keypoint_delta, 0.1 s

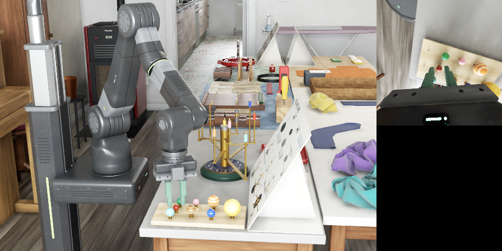R -48 608 1339, 0 100 0, 97 0 23, 26. Camera 1435, -1 28 96, 100 2 0

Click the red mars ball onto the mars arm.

R499513500
